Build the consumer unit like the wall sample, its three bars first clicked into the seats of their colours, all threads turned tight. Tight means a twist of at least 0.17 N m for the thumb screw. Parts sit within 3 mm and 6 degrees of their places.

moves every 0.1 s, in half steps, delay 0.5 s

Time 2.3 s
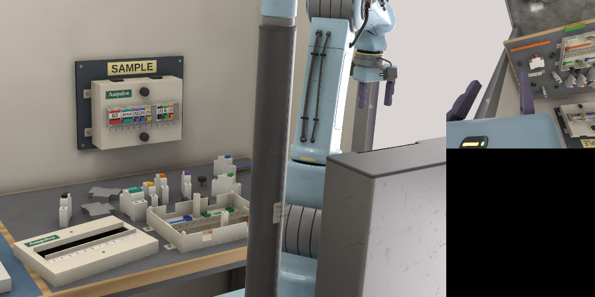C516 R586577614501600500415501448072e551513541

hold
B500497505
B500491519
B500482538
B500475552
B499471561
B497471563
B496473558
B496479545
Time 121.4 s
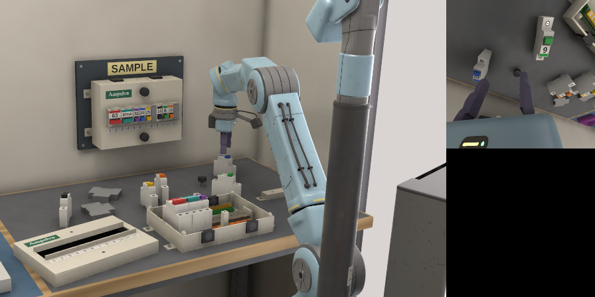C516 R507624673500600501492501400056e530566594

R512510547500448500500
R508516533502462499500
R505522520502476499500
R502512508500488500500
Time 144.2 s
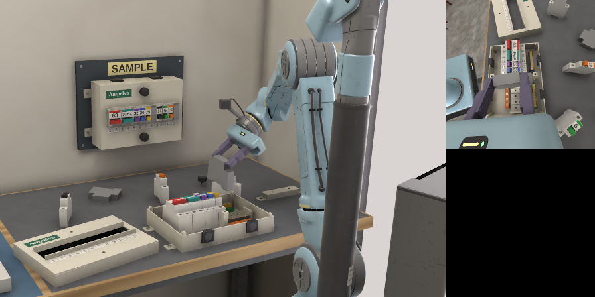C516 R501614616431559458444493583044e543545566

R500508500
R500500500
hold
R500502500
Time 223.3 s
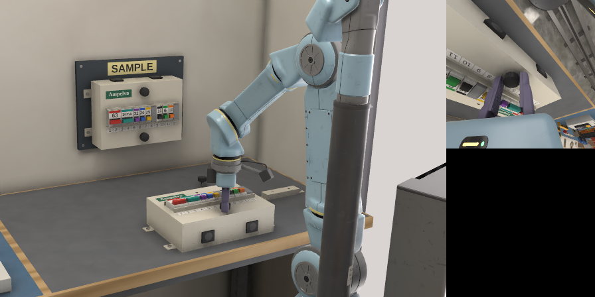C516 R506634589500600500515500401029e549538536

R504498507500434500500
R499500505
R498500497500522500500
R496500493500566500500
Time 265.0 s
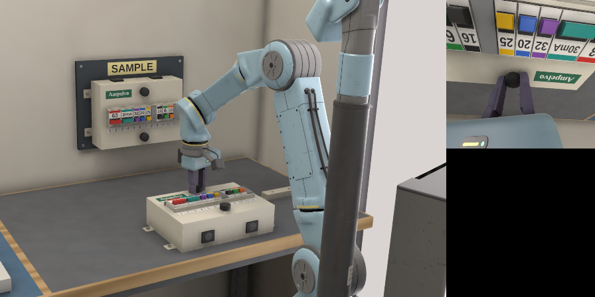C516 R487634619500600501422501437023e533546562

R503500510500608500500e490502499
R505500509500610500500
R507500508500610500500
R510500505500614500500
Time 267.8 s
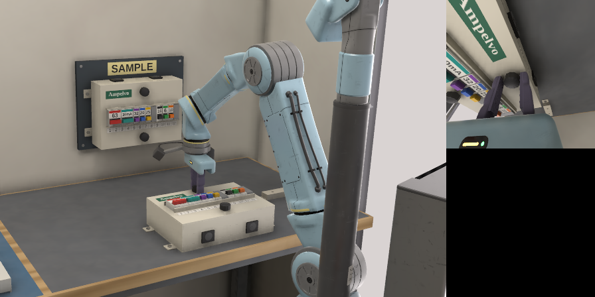C516 R487634623500600501444499583029e526547561

R503500498500488500500
R503500505500540500500
R502500508500580500500
R505500509500598500500
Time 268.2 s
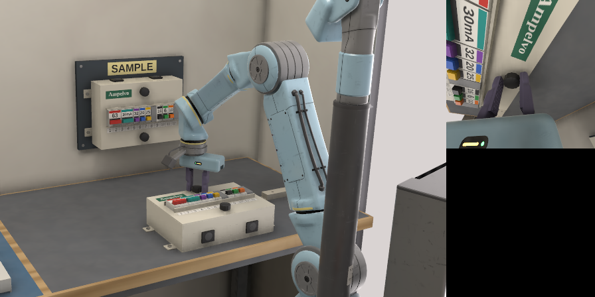C516 R486634621500600501403499523029e529546562

R508500509500600500495
R509500507500602500500
R510500505500602500500
R511500503500600500500
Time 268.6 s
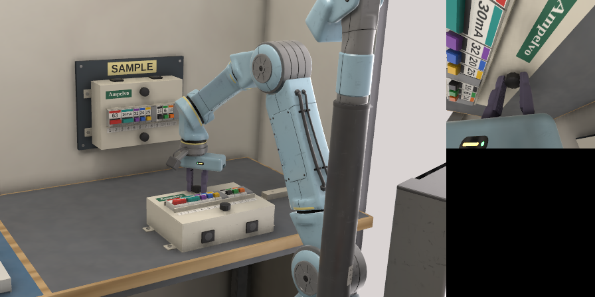C516 R486634622500600501410499543024e529547562

R513500502500602500500
R513500499500602500500
R497500499500474500500
hold
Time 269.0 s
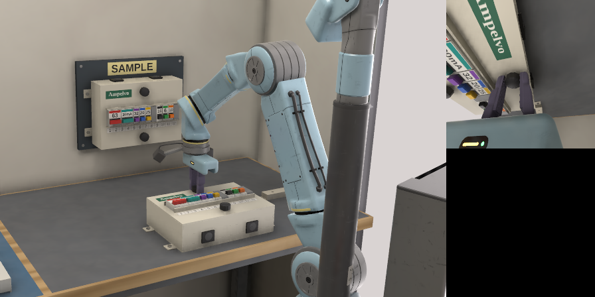C516 R488634623500600501455499589024e526547561

hold
hold
hold
R498498501500506500490
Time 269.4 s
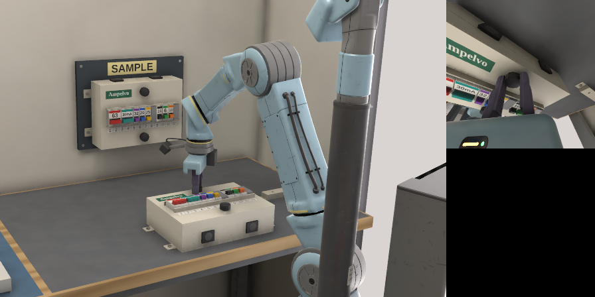C516 R490634623500600502520498598024e524547558

R498496501498518501500
R498494501498532501500
R501494502498540501500
R501494502498540501500
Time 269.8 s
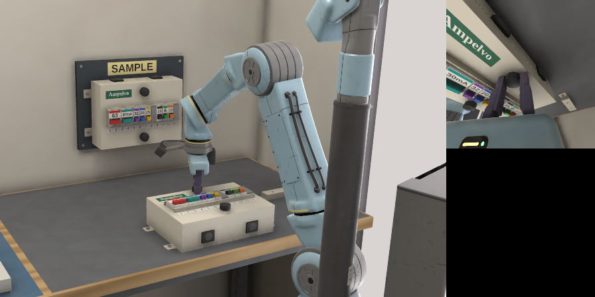C516 R489634623500600501489499599023e525547559

R501494502498538501500
R498494501498524501500
hold
hold
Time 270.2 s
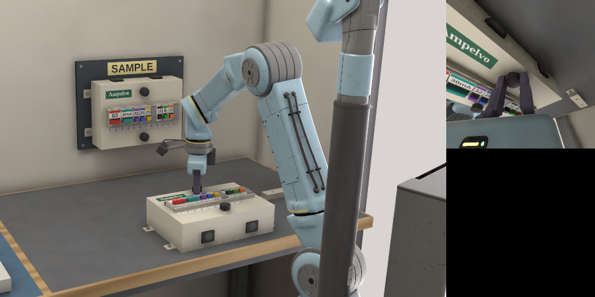C516 R489634623500600501509499600023e524547559

R498494504501502502510
R499494505501502502507
hold
hold
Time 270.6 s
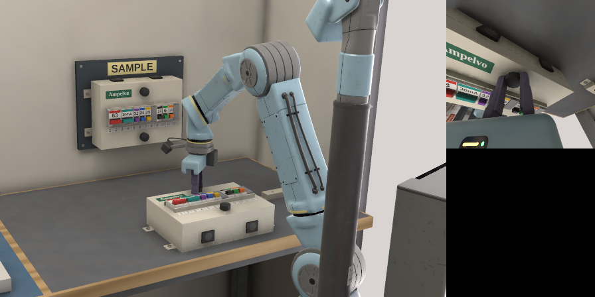C516 R490634623500600501526499597023e523547558

hold
hold
hold
R500468500
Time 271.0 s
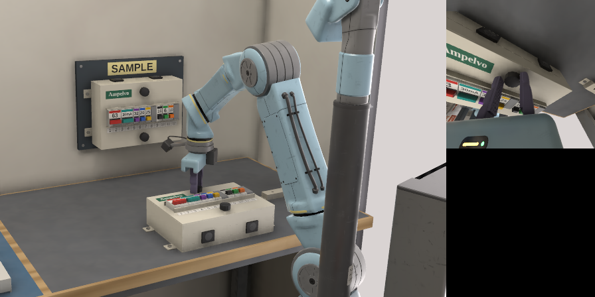C516 R490634624500600501527499596030e524547558

R500432500500500500540
R499408498500500500540
R500402500500500500540
R500406500500500500533
R500416500
R500448500
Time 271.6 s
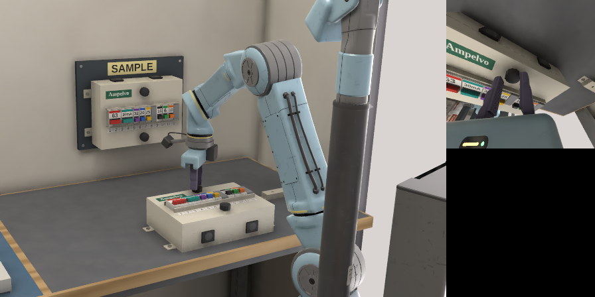C516 R490627624499600501527499596030e526546556

hold
hold
hold
hold
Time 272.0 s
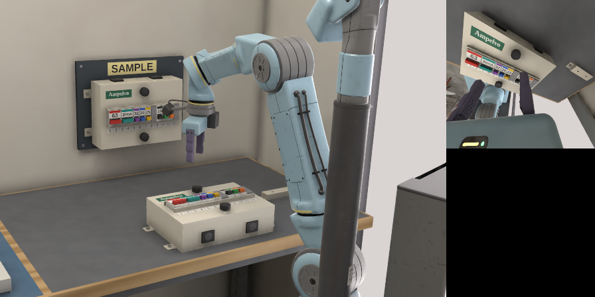C516 R490606624499600501527499596070e530543553

hold
hold
hold
hold
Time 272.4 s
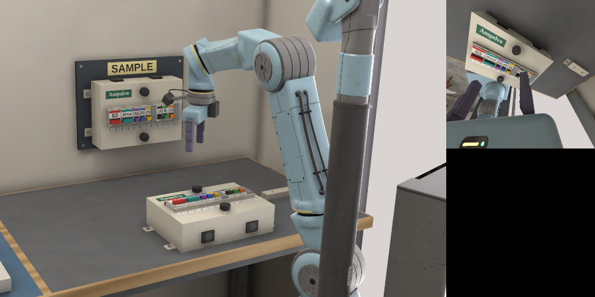C516 R490604624499600501527499596072e530543553

hold
hold
hold
hold
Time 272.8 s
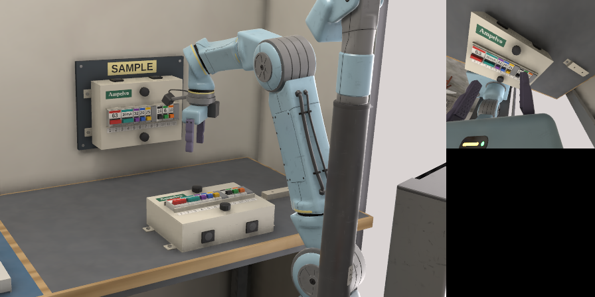C516 R490604624499600501527499596072e530543553

hold
hold
hold
hold
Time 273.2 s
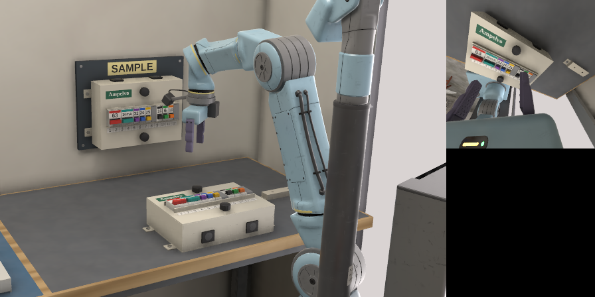C516 R490604624499600501527499596072e530543553

done
